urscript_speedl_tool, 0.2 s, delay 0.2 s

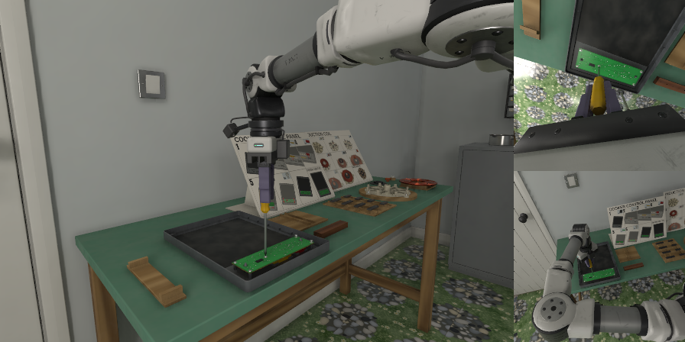R 19 142 568, 0 100 0, 27 0 96, 19. Base. Camera 299, 0 16 99, 100 2 0

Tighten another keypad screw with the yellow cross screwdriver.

speedl(in_tool([0.003, -0.009, 0.000, 0.03, -0.01, 2.24]), a=5)
rq_move(233)
set_base([0.000, 0.000, 0.00])
